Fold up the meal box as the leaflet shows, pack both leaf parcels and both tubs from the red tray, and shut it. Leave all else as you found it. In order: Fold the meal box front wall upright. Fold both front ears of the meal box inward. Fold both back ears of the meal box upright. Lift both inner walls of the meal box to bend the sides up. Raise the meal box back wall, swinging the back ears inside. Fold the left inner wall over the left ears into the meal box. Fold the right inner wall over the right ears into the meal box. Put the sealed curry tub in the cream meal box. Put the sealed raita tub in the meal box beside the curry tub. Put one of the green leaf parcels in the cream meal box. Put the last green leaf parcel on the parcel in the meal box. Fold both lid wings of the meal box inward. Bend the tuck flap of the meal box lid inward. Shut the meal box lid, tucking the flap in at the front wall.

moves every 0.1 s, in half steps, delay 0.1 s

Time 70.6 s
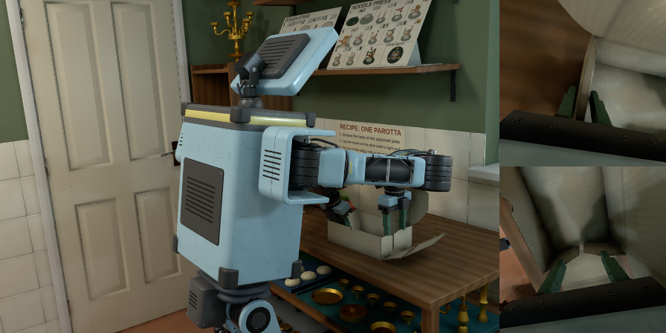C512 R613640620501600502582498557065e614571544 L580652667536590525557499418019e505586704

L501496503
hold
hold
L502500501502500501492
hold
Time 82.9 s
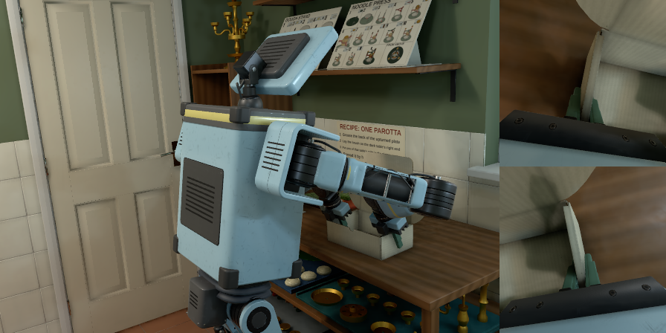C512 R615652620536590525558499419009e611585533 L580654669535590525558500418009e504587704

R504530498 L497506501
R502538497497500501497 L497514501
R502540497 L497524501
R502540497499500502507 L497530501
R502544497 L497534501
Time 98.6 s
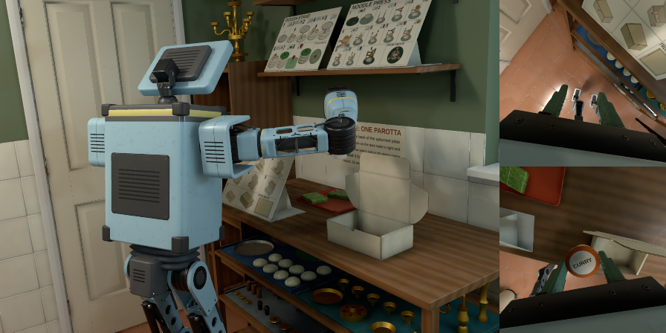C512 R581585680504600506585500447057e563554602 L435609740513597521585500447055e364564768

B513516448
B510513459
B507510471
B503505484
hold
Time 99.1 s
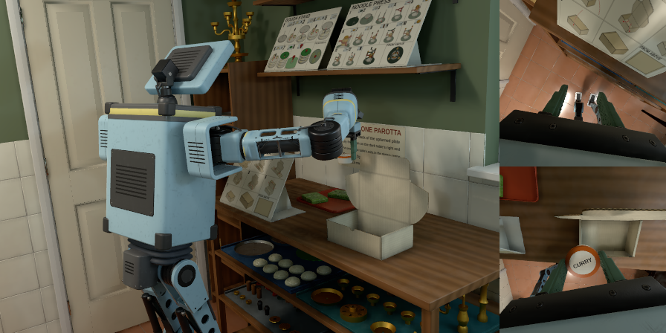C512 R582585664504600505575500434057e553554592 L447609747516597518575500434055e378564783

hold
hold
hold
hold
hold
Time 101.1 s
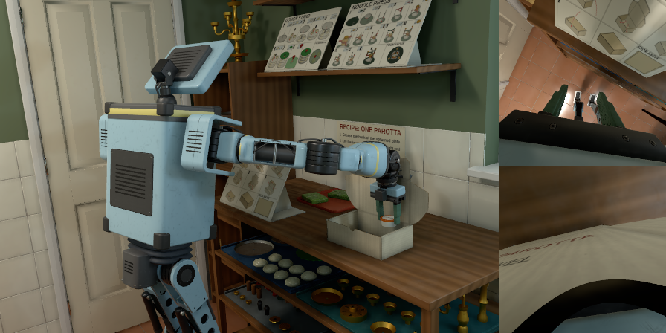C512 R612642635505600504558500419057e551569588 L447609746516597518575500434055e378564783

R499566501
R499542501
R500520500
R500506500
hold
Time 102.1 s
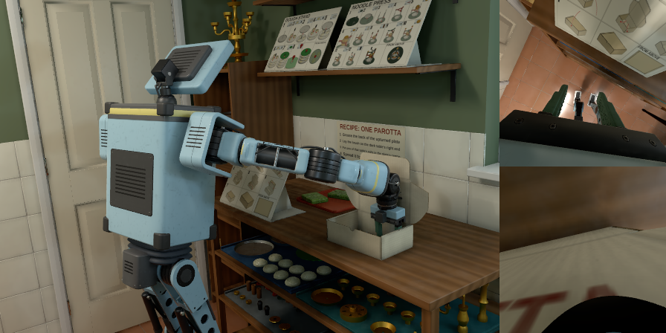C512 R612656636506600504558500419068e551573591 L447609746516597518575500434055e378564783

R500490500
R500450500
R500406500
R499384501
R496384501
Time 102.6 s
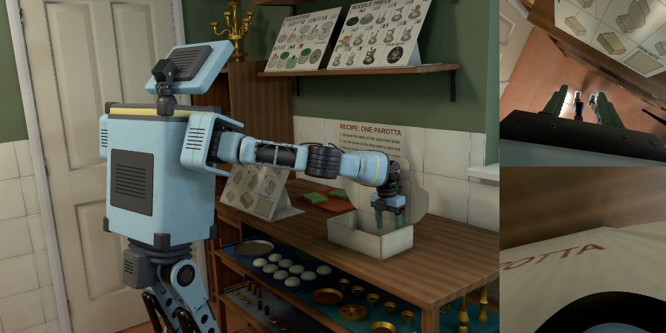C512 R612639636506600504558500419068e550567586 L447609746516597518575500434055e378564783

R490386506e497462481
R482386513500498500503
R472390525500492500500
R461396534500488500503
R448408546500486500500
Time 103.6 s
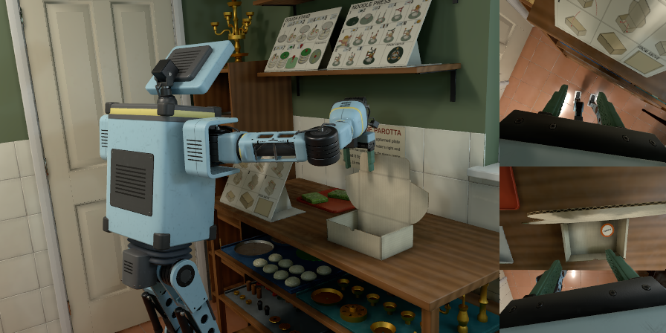C512 R588590657506600506572500431083e551556587 L447609746516597518575500434055e378565783

R455468540
R485490513
R500500500501500501500
R501502499
hold
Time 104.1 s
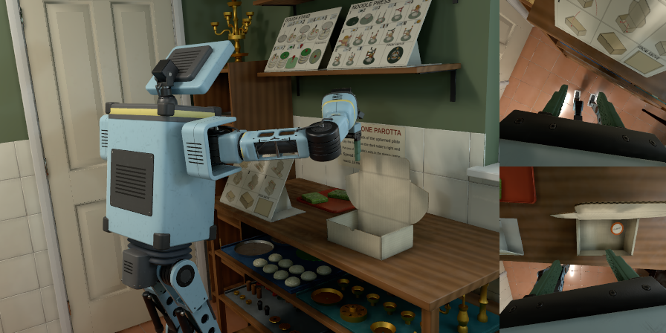C512 R582585662506600507575500433083e552554589 L447609746516597518575500434055e378565783

B504503505
B510509514
B517515524
B524522533
B530527541
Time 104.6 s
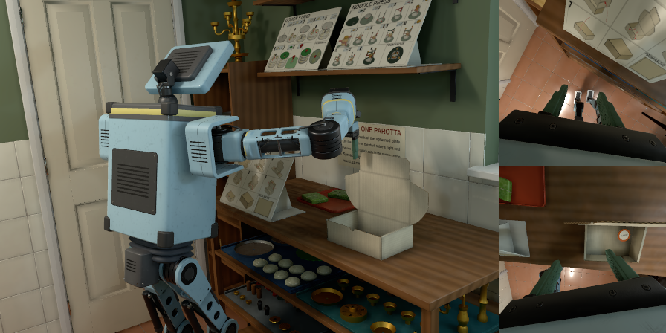C512 R581586680505600507579500438083e556554606 L441609756515597520579500439055e370565789

B534532548
B537535552
B539537556
B540537557
B539537556
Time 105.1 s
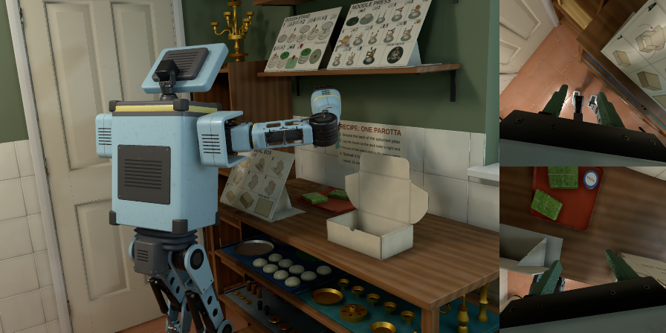C512 R571586739504600508589500455083e561554661 L419609785511597522590500455055e343565803

B538536554
B535533549
B531529544
B525524537
B520518528
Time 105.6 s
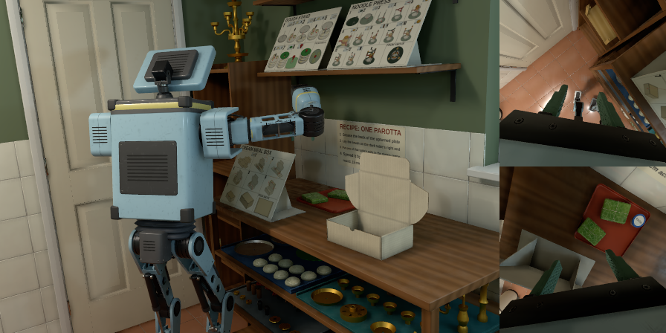C512 R552586788503600508596500471083e556554709 L394609807507597523596500472055e317565811

B513511518
B506505509
R503500495
hold
hold
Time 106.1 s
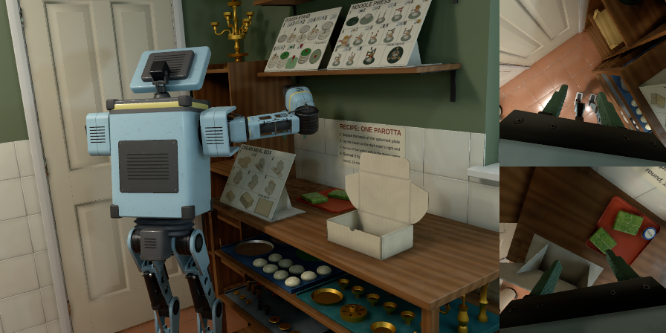C512 R548585796502600509597500475083e554554718 L390609810506597524597500475055e311565811

hold
hold
hold
hold
R543514481502492499500
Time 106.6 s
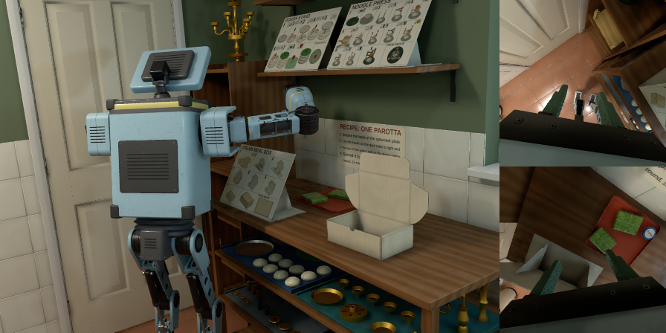C512 R548585796502600509597500475083e554554718 L390609810506597524597500475055e312565812

R584528464506484500500
R605534452508482500500
R603532453508482500500
R602532455508482500500
R601532457508482498500
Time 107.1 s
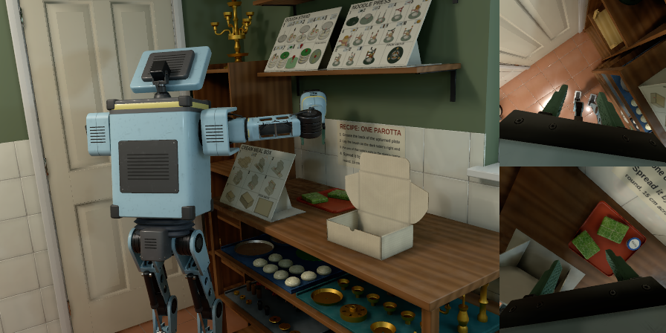C512 R573594785500599515600502490083e555557704 L390609810506597524597500475055e311565811

R602532455508482498500
R600534456508482498500
R600536456508484498500
R598542456505486497500
R591556460503492497500
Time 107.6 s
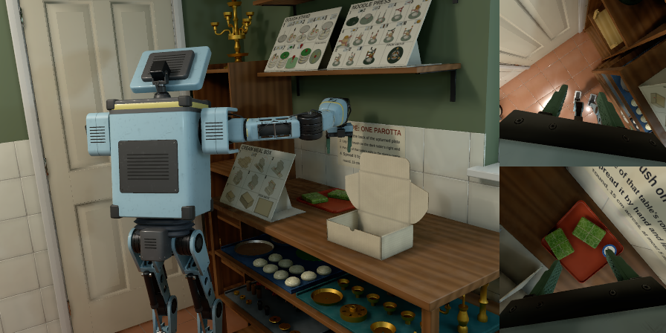C512 R600603773498598521600501506083e555558700 L390609810506597524597500475055e311565811

R582572464
R567588472
R552600478
R532608488e500526539
R519608493
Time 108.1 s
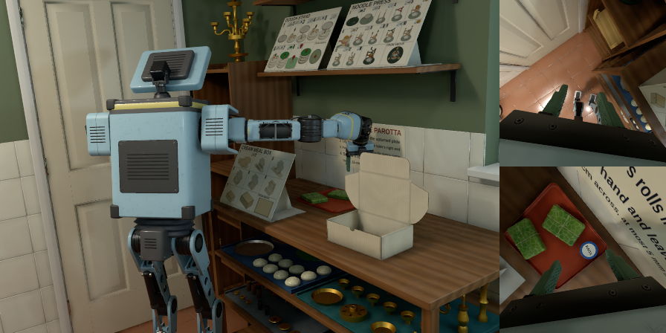C512 R616627765498598522600500507083e555564709 L390609810506597524597500475055e311565812

R508566500
R502524499
hold
R498500501
hold
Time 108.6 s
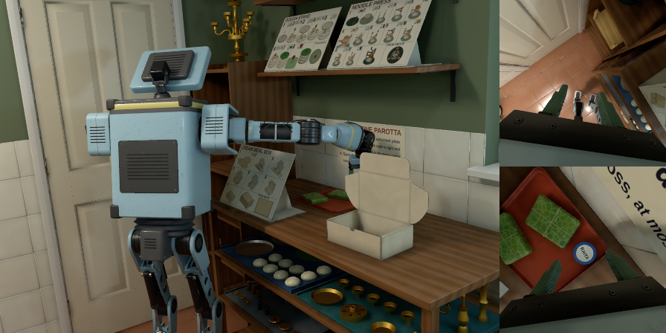C512 R618636765499598522600500507083e555567712 L389609810506597524597500475055e312565812

hold
R501530498
R503558495
R503572497
R504568499
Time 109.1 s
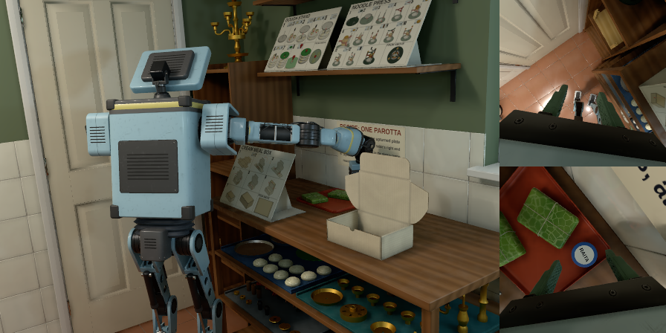C512 R618646764498598522600500507083e554572716 L390609810506597524597500475055e312565812

R502554499
R500536500500500500467
R500518500
R500508500
hold
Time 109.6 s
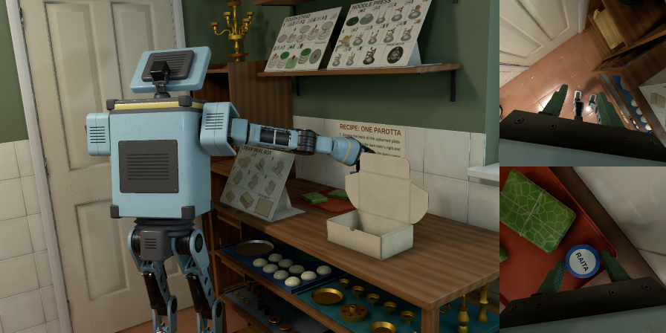C512 R618654764498598522600500507058e551578723 L389609810506597524597500475055e312565812

R500502500
hold
R500502500500500500491
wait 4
R500462500
R500424500
R499398498
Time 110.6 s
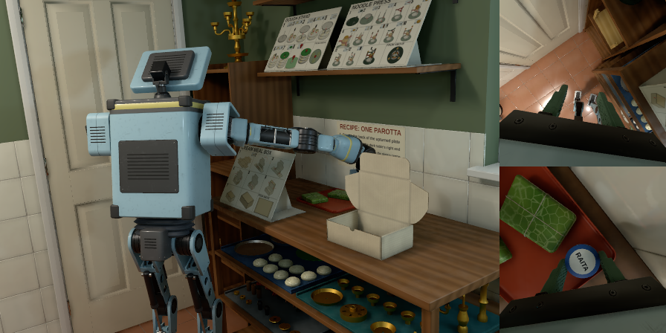C512 R618647764499598522600500507058e553573717 L390609810506597524597500475055e312565812

R494388502
R489378505
R474380511
R456388520
R437400529500504500500
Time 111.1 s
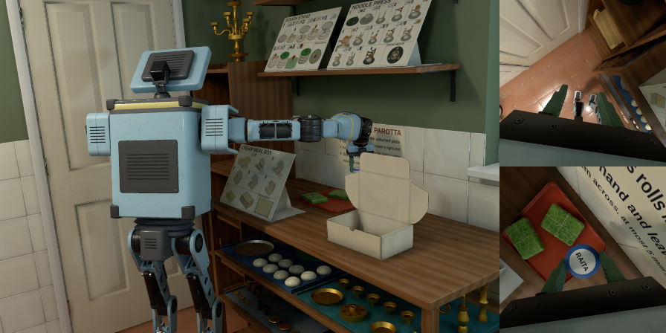C512 R613616767499598522600500507058e555561704 L390609810506597524597500475055e312565812

R421416537500508500500
R408434544499510502500
R399446549499514502500
R394458552501516502500
R390464553501516502500
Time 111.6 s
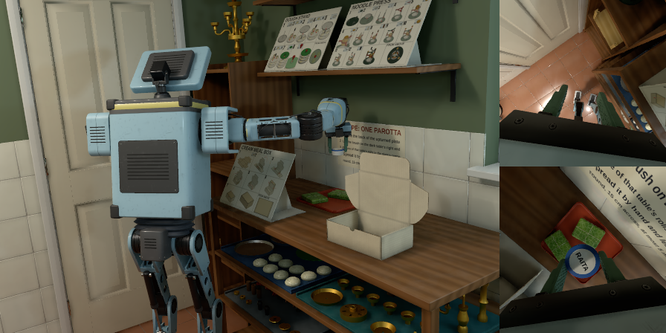C512 R588598778502598522600499496058e555557697 L390609810506597524597500475055e312565812

R390466553501514502500e503492518
R390466553501514502500
R390464553501516502500
R390468553499516502500
R390466553499516502500
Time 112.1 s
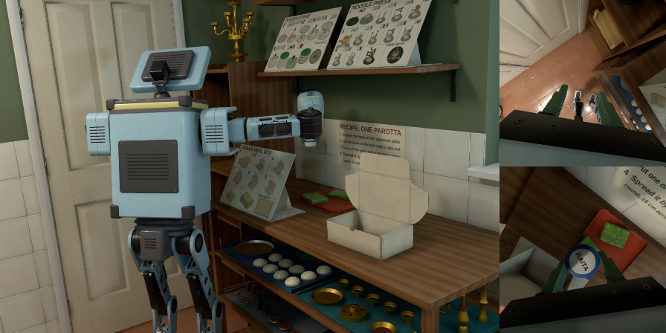C512 R559589792505598521598500481058e555556706 L390609810506597524597500475055e312565811

R410470544500514500500
R450484523
hold
hold
R502500499501500502500
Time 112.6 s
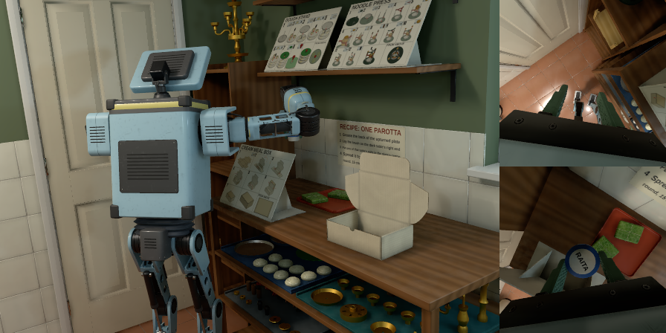C512 R547585798506598521597499475058e555555714 L390609810506597524597500475055e312565812

hold
B499499497
B498497487
B495493471
B492489455
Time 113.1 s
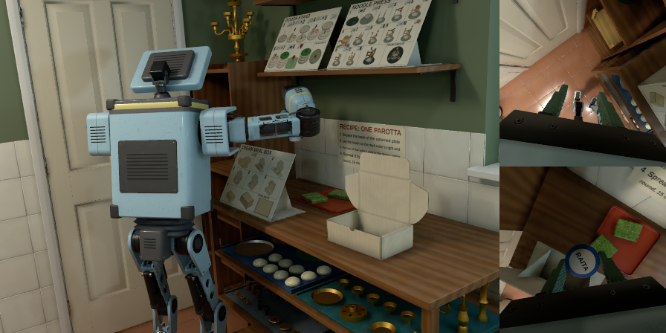C512 R551585792506598521596500471058e556555707 L394609810507597523596500471055e316565814

B489486443
B488485435
R499500498 B487484431
B488485434
B489486441
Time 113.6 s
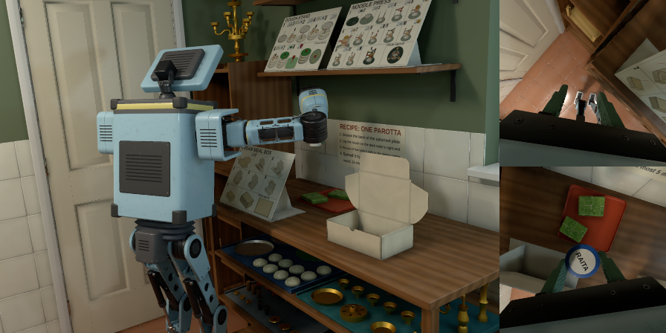C512 R570585748511598519586500450058e555555665 L422609802512597521586500450055e347565825

B491489451
B494492466
B497496483
B499497490
B499495482
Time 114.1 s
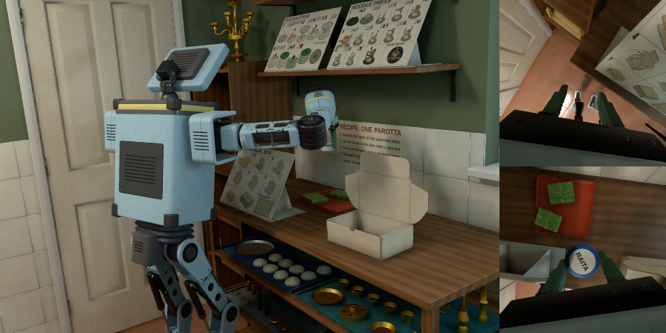C512 R575585726513598518580500440058e550555645 L434609797515597520580500440055e362565827

B497490466
B496485450
B495481438
B494479432
B493479433
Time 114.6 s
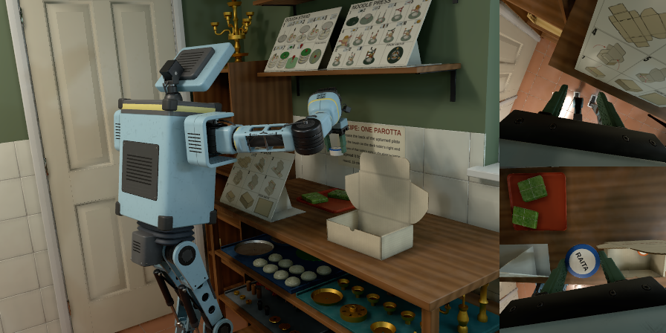C512 R581585689516598515568500426058e542555614 L456609785518597517568500426055e391565829

B494481436
B495484445
B497488458
B498492475
hold
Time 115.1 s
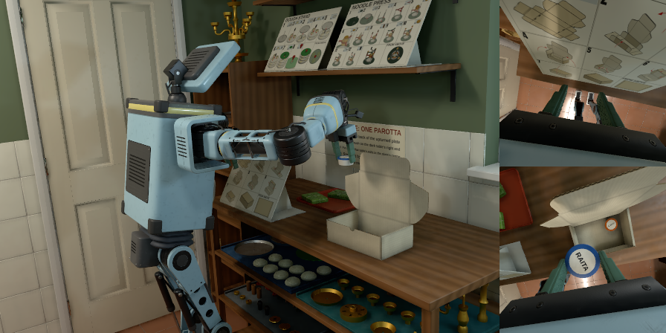C512 R581585653519598512553500415058e528555586 L475609770521597513553500415055e419565825

hold
hold
hold
hold
R526528462500498500500
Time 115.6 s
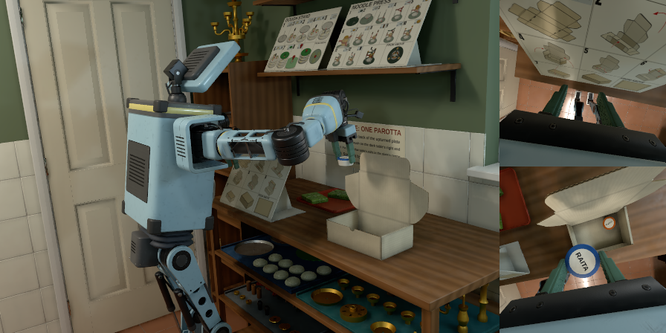C512 R580585653519598512553500415058e528555587 L474609770521597513553500415055e419565825

R551558426500496500500
R560576412
R559580417501498498500
R552592429501496498500
R542604441500496500500
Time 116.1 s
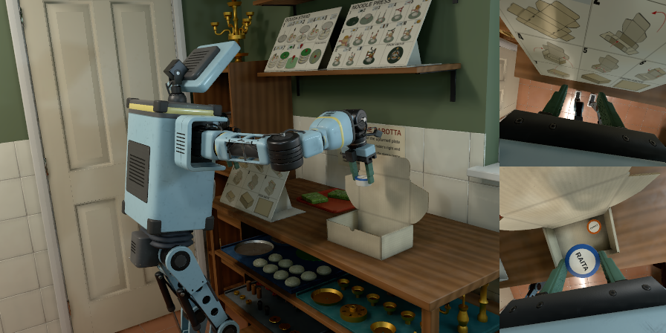C512 R594605633518598513556501417058e523559581 L474609770521597513553500415055e419565825

R529614457498496499500
R522622469
R512624484501498498500
R505626496
R502618501e514524518
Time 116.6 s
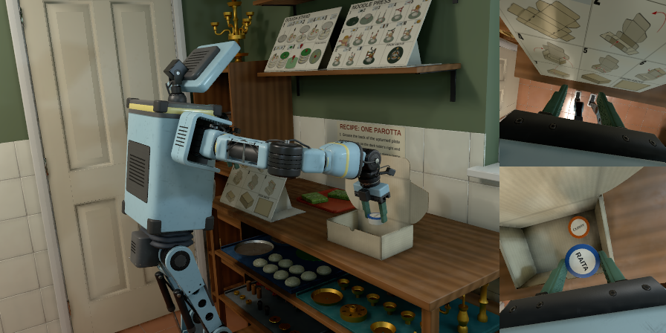C512 R599637626517598513558501419058e524566582 L474609770521597513553500415055e419565825

R499606502
R499576502
R499548502
R500522500
hold
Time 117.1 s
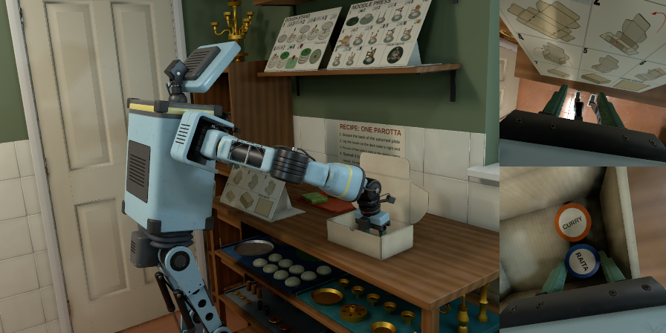C512 R599655626518598513558500419058e527571586 L474609770521597513553500415055e419565825

hold
hold
R500502500499500502511
hold
R500502500500500500500
hold
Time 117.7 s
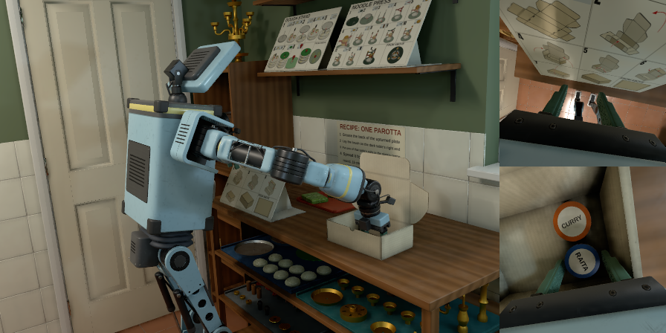C512 R599655626517598513558500419069e527571586 L474609770521597513553500415055e419565825

R499490502
R499446502
R500398500
R500376500
R495374504
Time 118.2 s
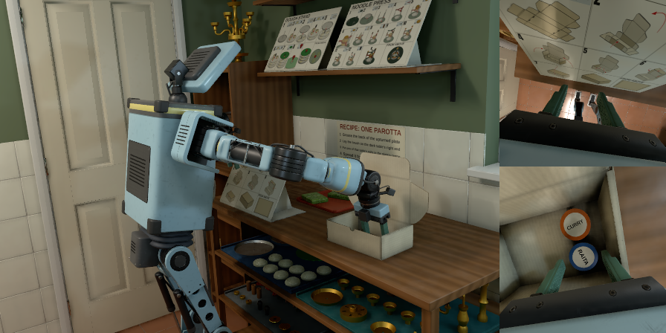C512 R599641626518597513558500419069e524565582 L474609770521597513553500415055e419565825

R490374513498500503500
R483378523497502505504
R473384535496504507500
R463390548495504508505e515476517
R455400561495504508500
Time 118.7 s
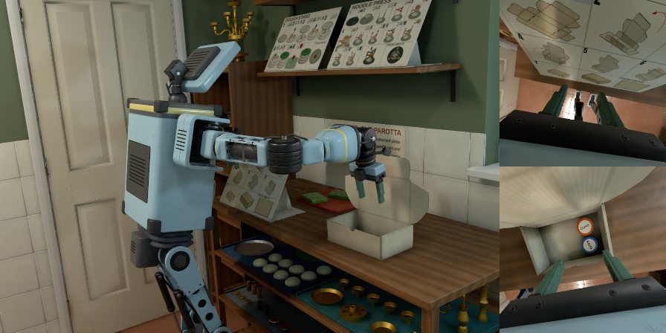C512 R595608632515598510556500417078e524559582 L474609770521597513553500415055e419565825

R449408570495504508505
R442420577494506510500
R445428577494506510500
R464456550
R486486519
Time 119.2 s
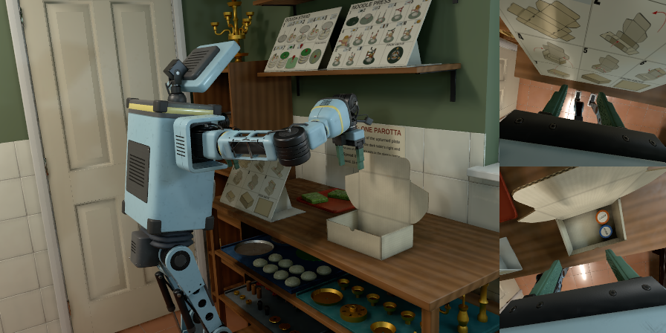C512 R581586650508600505553500415083e531555591 L474609770521597513553500415055e419564825

hold
hold
hold
hold
R501500503
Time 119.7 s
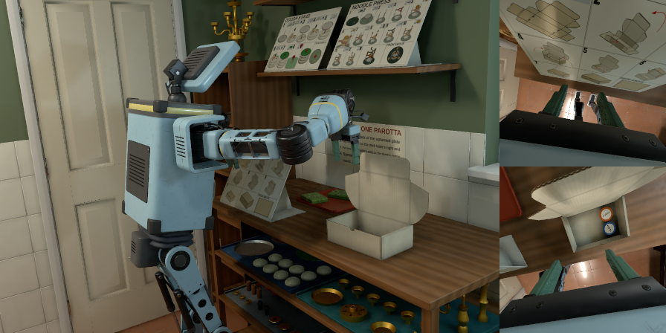C512 R580585651508600505552500415083e531555591 L474609770521597513553500415055e419564825

R500500504
hold
hold
hold
B500500503
B499501509
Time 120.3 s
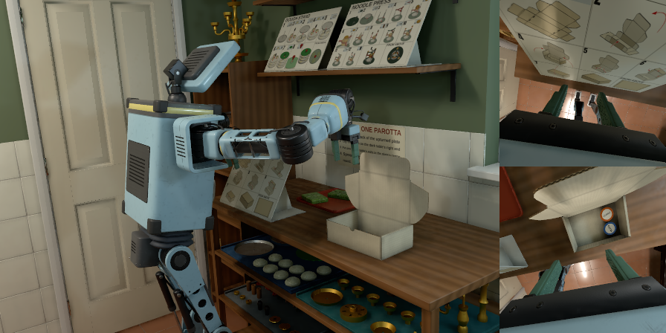C512 R580585652508600505553500415083e532555591 L474609770521597513553500415055e418564825

B499501518
B498502529
B498502539
B497502547
B496502554
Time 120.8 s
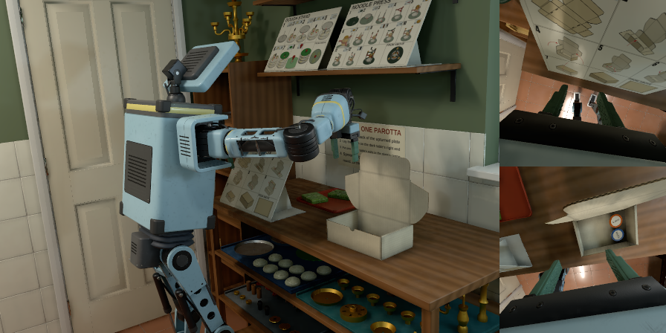C512 R582585668507600506561500421083e541555605 L465609775519597515561500421055e401564823

B496503562
B496504569
B495504573
B495503577
B495503581
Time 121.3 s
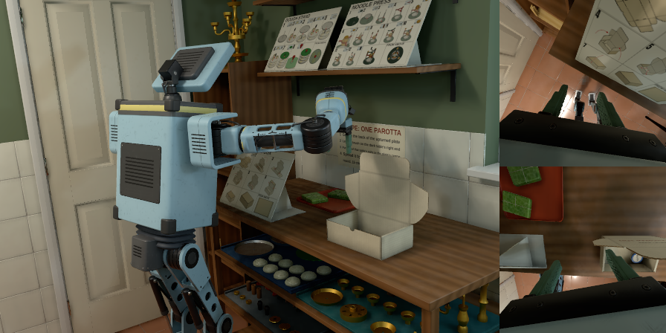C512 R580585707505600507578500438083e556555637 L440609782515597519579500439055e365564812

B494504582
B494504582
B495504581
B495504578
B495503574
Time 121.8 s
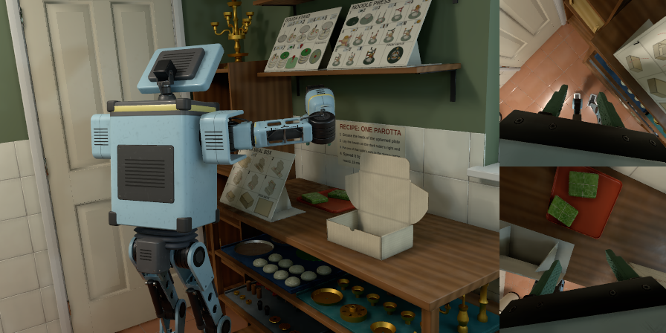C512 R564585752503600508593500464083e563555678 L408609782509597523594500465055e327564788

B495503569
B496503563
B497503556
B497502549
B497502540
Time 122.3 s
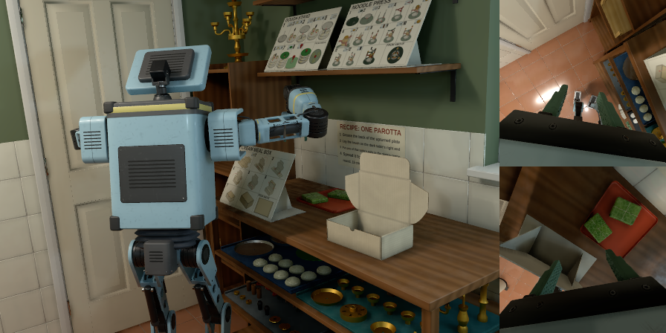C512 R543585783501600509599500488083e559555709 L384609775503597524599500488055e305564763

B498502531
B499501521
B499500512
hold
hold
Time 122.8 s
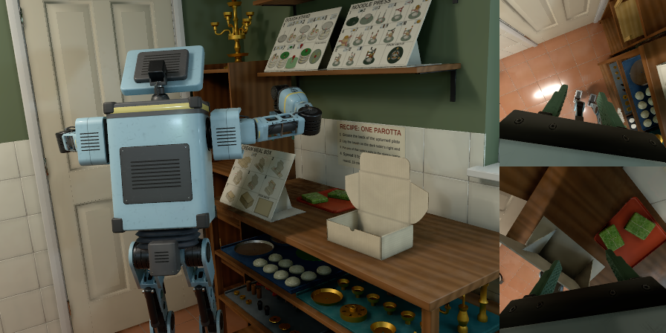C512 R533585793500600509600500496083e557555719 L376609771501597524600500497055e300564754

hold
hold
hold
R540528485500488500503
R579556470498474500507
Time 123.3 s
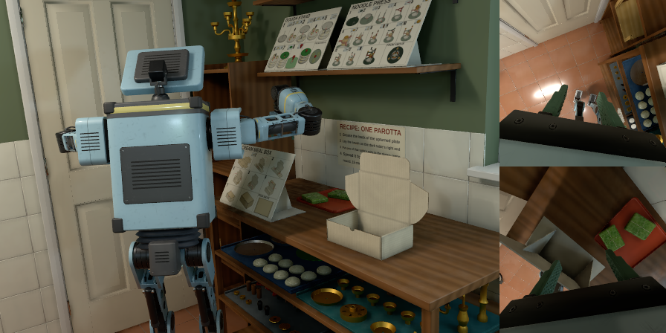C512 R534586793500600509600500498083e558556716 L376609771501597524600500497055e300564755

R597572463498468500500
R593576465498468500504
R581584469498470500500
R567594474500472498504
R555604478500482498500
